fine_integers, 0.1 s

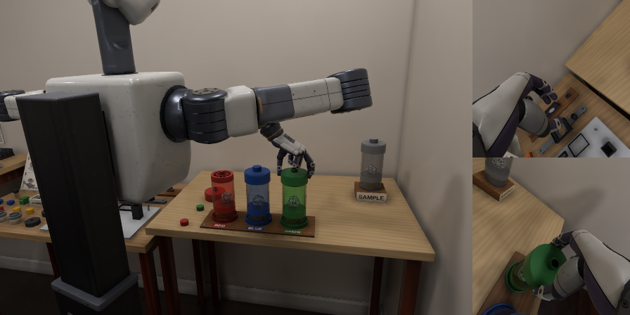R 471 -268 1011, 1 0 -100, 22 -97 0, 81, tips 15 1 124, 23 96 125, 6 97 125, -10 43 56, -22 41 51. L 466 390 1093, 1 0 -100, -100 0 -1, 32, tips 15 -24 124, 24 -70 125, 6 -70 125, -10 -40 66, -22 -39 60. Base. Camera -494 -608 1391, 83 48 -30, 49 -87 -5
47079,-26789,101087,-31181,-3518,-129,8089,1526,64,12443,2303,9632,12529,575,9676,12503,-1042,4316,5568,-2199,4145,5075,46571,39049,109285,-22118,22177,-114,3159,1478,-2354,12398,2374,-7004,12541,619,-7022,12527,-1028,-3997,6581,-2178,-3872,5984,0,0,0

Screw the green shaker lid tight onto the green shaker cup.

47052,-26708,100687,-31479,-104,-3,6602,1724,3564,12143,2128,7771,12641,629,7923,12434,-1018,4258,5571,-2139,4103,5114,46677,38997,109309,-22119,22184,-116,3139,1496,-2395,12396,2373,-7039,12498,615,-7092,12527,-1035,-3995,6571,-2149,-3866,5987,12,-7,0
